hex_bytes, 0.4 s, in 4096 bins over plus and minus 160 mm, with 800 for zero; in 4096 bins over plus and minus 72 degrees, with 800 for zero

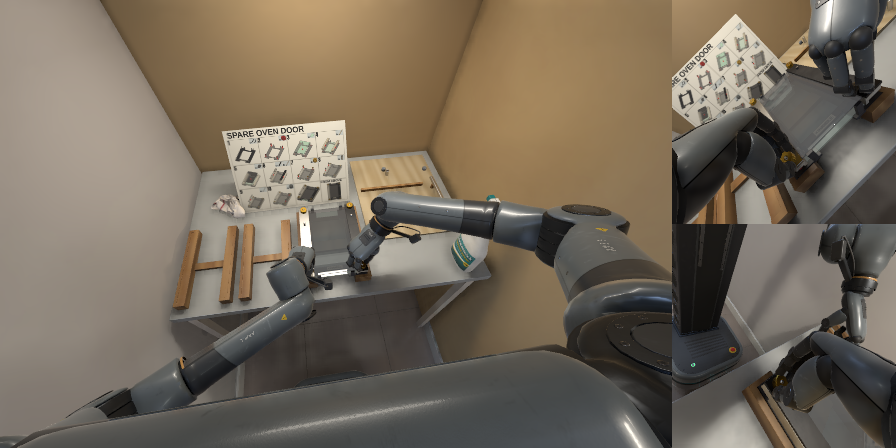R 82 711 349, 1 100 0, -84 1 -54, 12, tips 15 32 123, 25 62 125, 6 60 124, -13 40 60. L -83 710 325, 0 100 0, -5 0 -100, 13, tips 18 -32 123, 25 -62 124, 6 -61 124, -13 -40 61. Base. Camera 760, 0 82 57, 100 0 0

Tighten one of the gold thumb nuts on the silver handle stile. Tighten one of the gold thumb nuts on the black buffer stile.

8137F6807801810C35FEB8008008008008008008008008007FF80E7F57FD8087FA7F6801C2FFFB8127BF7DB7FF82C7F48008217F27FF7F37DB800800800
